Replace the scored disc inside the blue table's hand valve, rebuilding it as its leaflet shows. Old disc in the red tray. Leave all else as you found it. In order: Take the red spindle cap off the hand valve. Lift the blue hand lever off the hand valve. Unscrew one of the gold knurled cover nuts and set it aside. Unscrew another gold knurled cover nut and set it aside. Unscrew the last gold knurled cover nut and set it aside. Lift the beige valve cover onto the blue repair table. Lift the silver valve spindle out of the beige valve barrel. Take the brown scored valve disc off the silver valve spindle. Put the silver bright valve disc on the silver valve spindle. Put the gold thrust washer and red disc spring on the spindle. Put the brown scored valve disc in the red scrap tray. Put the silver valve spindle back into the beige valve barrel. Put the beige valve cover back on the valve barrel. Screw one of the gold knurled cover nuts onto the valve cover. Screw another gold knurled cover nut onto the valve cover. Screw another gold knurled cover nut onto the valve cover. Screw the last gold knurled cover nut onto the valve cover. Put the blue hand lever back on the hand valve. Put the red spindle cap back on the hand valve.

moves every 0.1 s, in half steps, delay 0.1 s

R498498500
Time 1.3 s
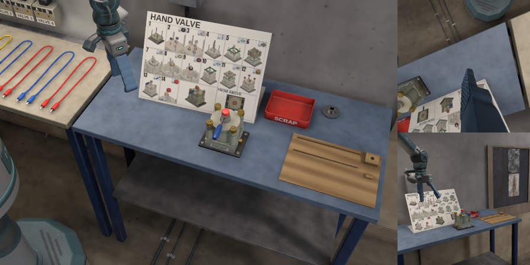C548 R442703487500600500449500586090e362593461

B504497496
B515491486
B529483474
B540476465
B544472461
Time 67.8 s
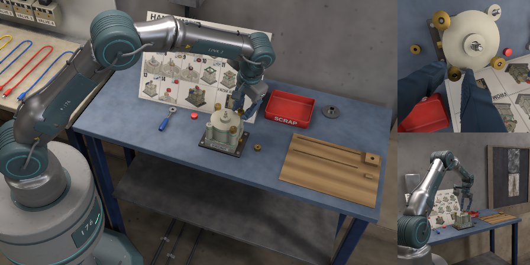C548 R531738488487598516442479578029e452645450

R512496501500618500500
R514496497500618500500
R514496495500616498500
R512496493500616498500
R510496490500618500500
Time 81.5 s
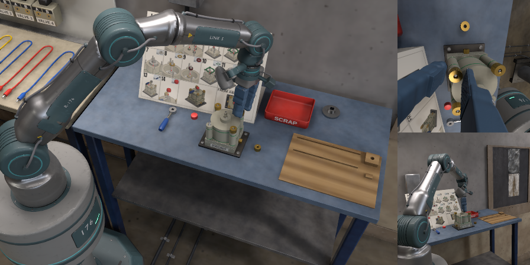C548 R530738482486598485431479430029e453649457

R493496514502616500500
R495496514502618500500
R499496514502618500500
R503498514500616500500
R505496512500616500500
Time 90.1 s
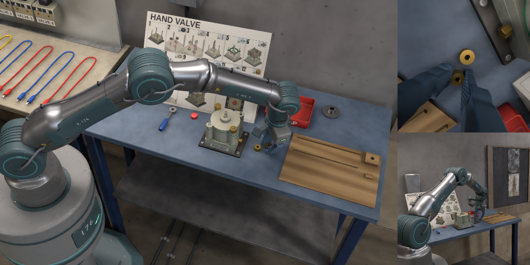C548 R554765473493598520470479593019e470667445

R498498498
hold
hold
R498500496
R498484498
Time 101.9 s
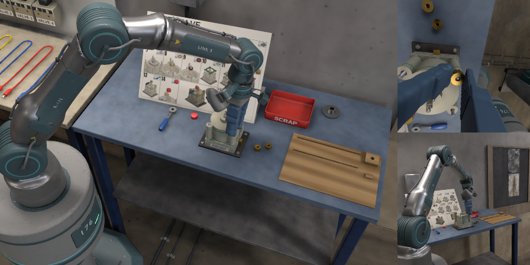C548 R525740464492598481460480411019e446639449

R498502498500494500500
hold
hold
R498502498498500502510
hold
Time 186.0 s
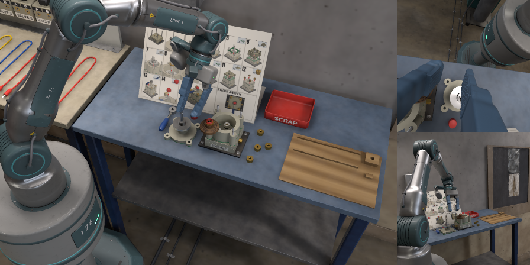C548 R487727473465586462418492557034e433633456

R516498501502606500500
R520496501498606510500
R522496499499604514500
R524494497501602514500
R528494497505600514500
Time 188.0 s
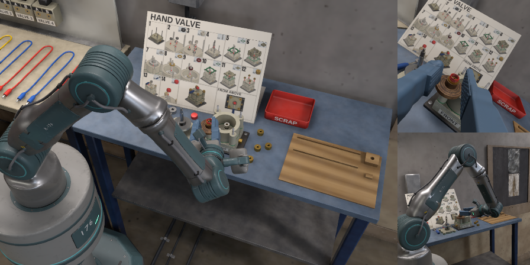C548 R510730466505513599598482497034e452644414

R498502498514504497500
hold
hold
hold
R499510530
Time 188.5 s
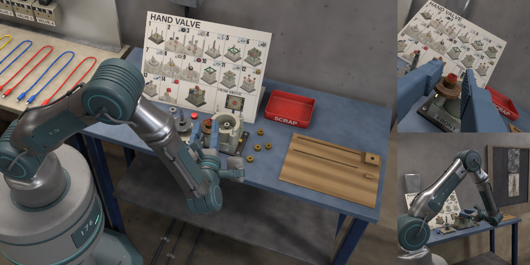C548 R510731466510500600598481490034e457649412

R503520560
R503518570
R503508554
R499500530
hold
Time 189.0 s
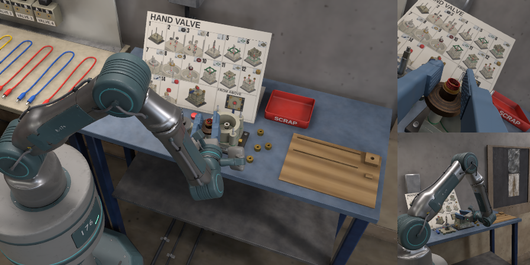C548 R511735479509500600598481491034e460651419

hold
hold
hold
R492498498
R486498499
R488498501
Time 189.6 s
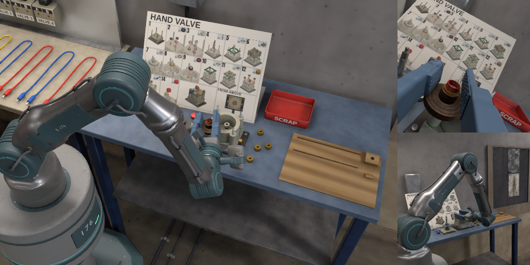C548 R511735479510500600598481491034e460651420

R494498500
R496500500
R498502500
hold
hold
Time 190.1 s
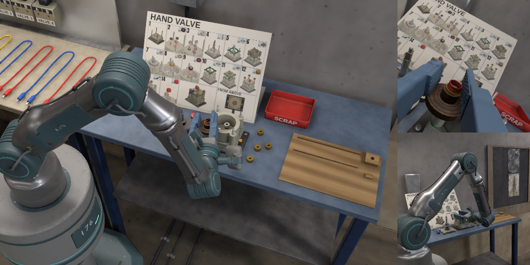C548 R510735479510500600598481491034e460651420

R496498498
hold
hold
R496498498500500500490
R496498498500500500490
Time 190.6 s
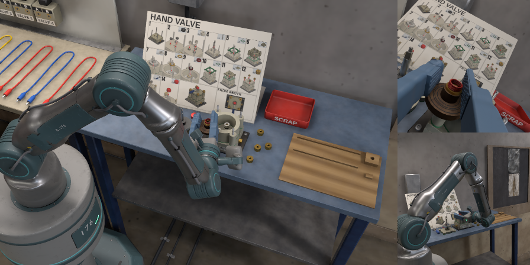C548 R510735479510500600598481491034e460651420

R496498498500500500490
R496498500500500500490
R496498500500500500491
hold
hold
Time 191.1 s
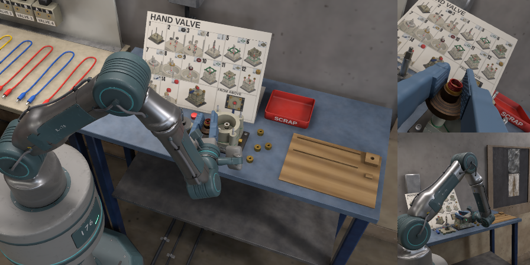C548 R510735479510500600598481491022e460651420

hold
hold
R496492498500500500490
R496486498
hold
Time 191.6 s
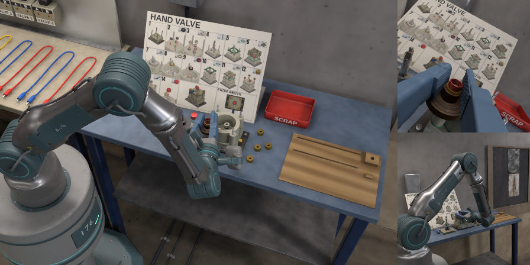C548 R510735479510500600598481491021e459650420

R498492500
hold
hold
R498500500
R498502500
R498502498
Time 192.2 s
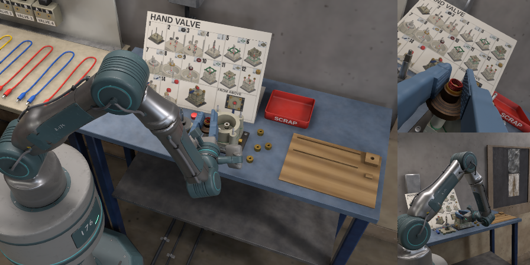C548 R510734479510500600598481491021e459650420

hold
hold
hold
R496496500500500500512
hold
hold
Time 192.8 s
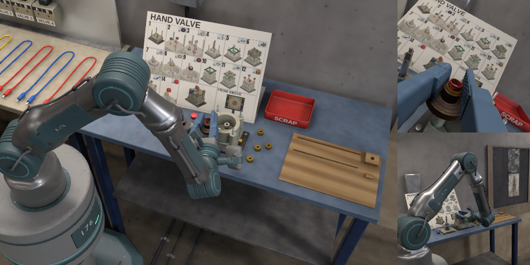C548 R510735479510500600598481491024e459650420

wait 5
R498496500
hold
R502496498
R504496498
R506496498
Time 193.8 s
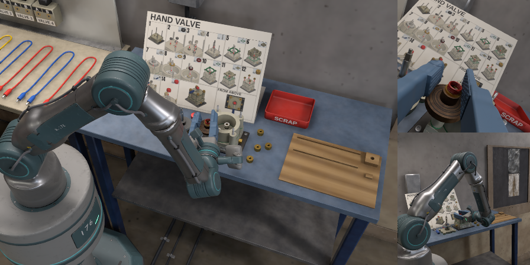C548 R510735479510500600598481491033e459650420

R504498498
R502498498
hold
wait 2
R496494498
R494492498
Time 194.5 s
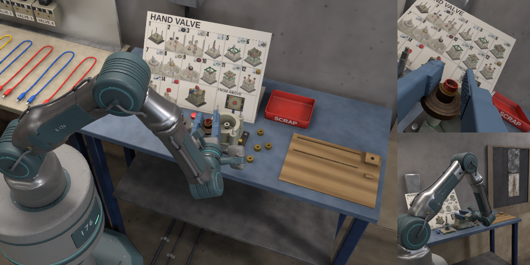C548 R512735479510500600598481491033e460651420

R492496498
hold
hold
R498498500
hold
hold
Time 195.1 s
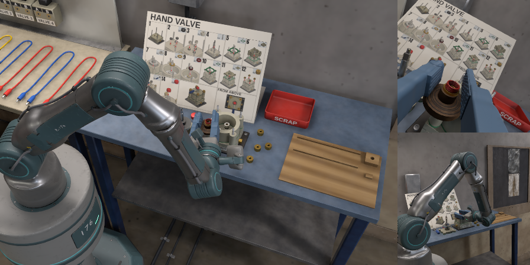C548 R511734479510500600598481491033e459650419

R490498498
R486498499
R488496501
R492498500
R492500500
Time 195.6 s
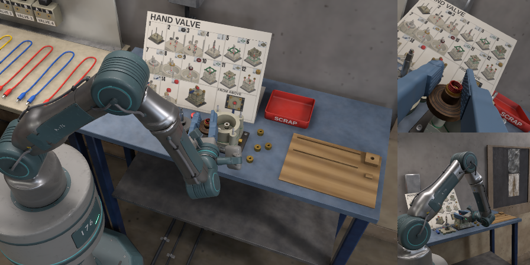C548 R510735479510500600598480490033e459650419

R494502500
hold
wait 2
R494502500500500502482
hold
hold
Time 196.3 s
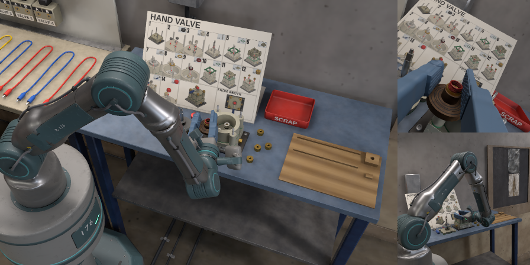C548 R510735479510500600598480490033e459650419

hold
hold
hold
R494498500500498500495
R494494500
R494490500
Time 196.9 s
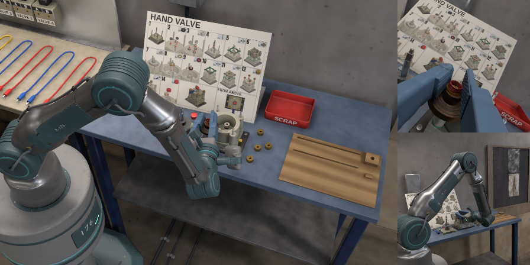C548 R510735479510500600598480491018e459650419

R494490500
hold
hold
hold
R498486500
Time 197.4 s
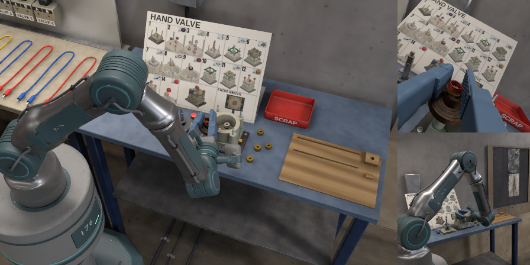C548 R509734479509500600598481491018e458649419

R494472502
R477452513500504500500
R455442528502508500500
R430456545500508500500
R417482554500508500500
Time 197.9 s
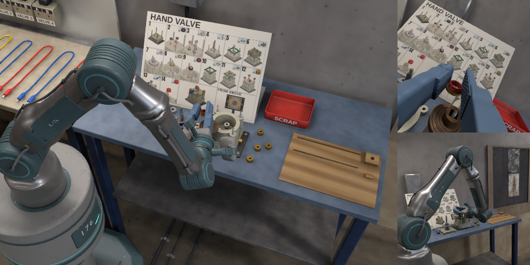C548 R505725482512500599597481488018e451642422

R426514550502506500500
R448534535502506500500
R473528517
hold
hold
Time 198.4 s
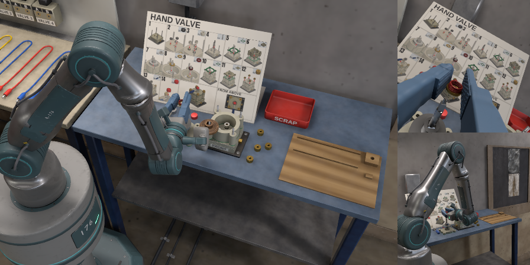C548 R490728492519499598596481482018e448638428

hold
R496506494500500502500
R494516490
R494522492500500502500
R496522496
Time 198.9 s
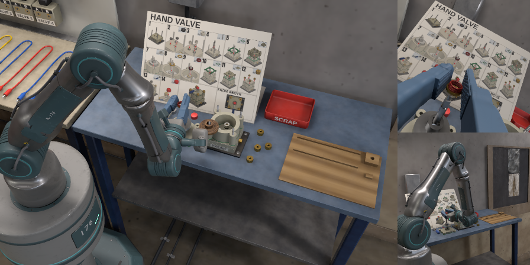C548 R489730492518500598597482482018e449639428

R498524500
R498524500
R498520498
R498514498
hold
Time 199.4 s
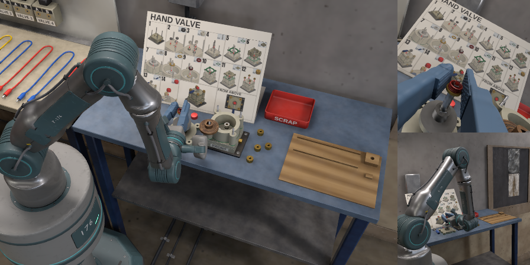C548 R489737491518500598597483482018e454644428

hold
R496498498
hold
R498500498
R498516498
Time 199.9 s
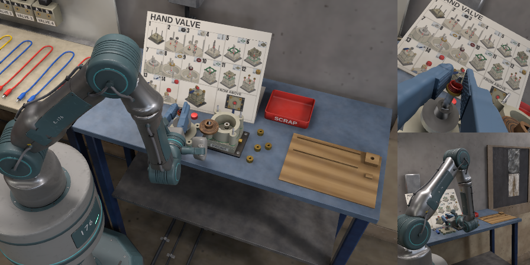C548 R489738491518500598597482482018e455645428

R498530500
R498530500
R498520498
R498508498
hold
